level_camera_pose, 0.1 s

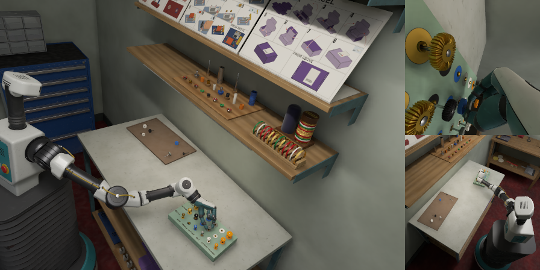R 180 1131 898, 20 62 -76, 96 2 27, 6, tips 15 32 124, 16 61 125, 7 45 65, -10 42 57, -22 41 52. Base. Camera 1189, 7 57 82, 99 -13 0
R545783474520562424596502527006t500500500i500500500m500500500r500500500l500500500 B500500500

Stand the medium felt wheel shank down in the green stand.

R545783474520562424596502527000t500504499i500496499
